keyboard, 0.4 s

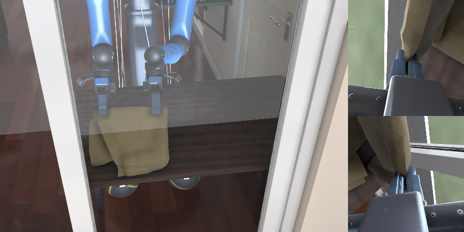R -259 842 1213, 5 65 -76, 4 -76 -65, 8. L -64 843 1224, 4 65 -75, -4 76 65, 8. Base. Camera 1037, 0 58 82, 100 0 0

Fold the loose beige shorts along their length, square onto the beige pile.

R> f11 w18 k1 x4 L> a1 f11 w17 k1 x2
